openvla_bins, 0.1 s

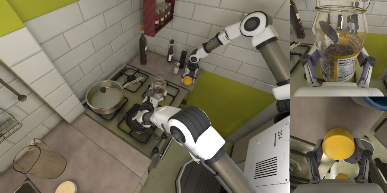R 324 -122 1012, 3 61 79, 100 4 -7, 65. L 80 -39 779, 47 -69 55, 88 36 -30, 76. Camera 773, -2 -61 -80

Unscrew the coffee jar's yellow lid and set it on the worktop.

128 131 132 128 128 128 147 128 128 128 128 128 128 176
